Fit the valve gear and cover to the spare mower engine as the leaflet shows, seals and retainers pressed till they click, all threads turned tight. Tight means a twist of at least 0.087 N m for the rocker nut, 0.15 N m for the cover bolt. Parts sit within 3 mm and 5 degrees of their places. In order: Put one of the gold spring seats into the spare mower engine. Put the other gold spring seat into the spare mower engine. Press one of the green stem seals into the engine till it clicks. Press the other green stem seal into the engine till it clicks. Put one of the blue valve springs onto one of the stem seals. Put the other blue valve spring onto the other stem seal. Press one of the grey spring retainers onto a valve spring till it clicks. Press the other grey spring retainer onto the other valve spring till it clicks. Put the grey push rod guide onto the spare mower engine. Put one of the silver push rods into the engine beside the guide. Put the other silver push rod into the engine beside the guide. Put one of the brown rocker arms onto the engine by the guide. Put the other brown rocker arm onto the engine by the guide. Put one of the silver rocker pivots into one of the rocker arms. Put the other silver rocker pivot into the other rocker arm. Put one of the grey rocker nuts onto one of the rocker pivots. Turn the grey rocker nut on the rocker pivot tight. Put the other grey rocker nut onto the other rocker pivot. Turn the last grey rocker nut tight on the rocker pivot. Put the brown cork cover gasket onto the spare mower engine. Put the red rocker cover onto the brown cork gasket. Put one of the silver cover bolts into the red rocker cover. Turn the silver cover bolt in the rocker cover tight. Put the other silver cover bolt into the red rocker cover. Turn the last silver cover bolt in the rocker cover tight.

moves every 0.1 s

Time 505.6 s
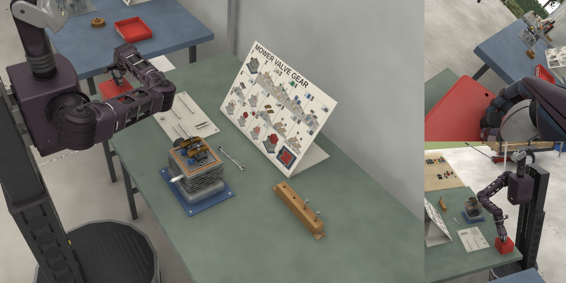C545 R410745579500600501449500586017t512525604i520553606m504553605r492534550l482533545e460701504

Rr500501498l500501498
R499499500
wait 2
Rr500501499l500501499
R503495495
R509488487500501500500
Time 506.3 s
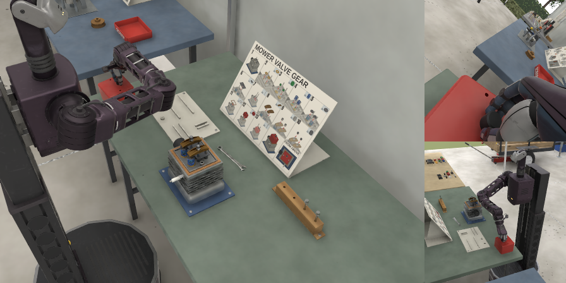C545 R410744578500600500449500586016t512524604i520553605m504553605r492535548l482535543e461701504

R518480476
R526474466500501501500
R531471460499501501500e539478466
R533470457e538469464
R532470457499501501500e535471460
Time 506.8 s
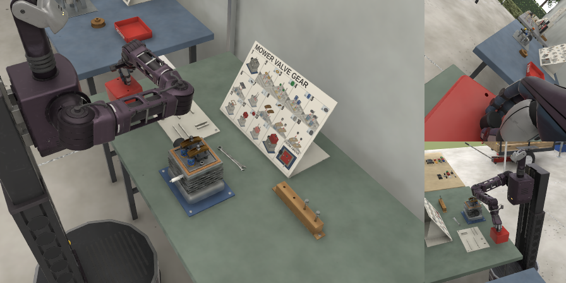C545 R423732563500600501450499587016t512524604i520553605m504553605r492535547l482535543e477693491

R532470457e531479456
R533470457499501501500e527483454
R533472457499501501500e523484452
R533472457
R533472457498501501500
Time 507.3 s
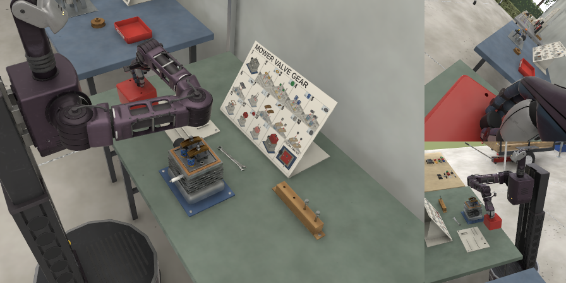C545 R439718542498600501452498588016t512524604i520553605m504553605r492535547l482535543e490684468

R533473457498501502500
R533473457
R534473456499501501500
R533474456499501501500
R533475456e497491448
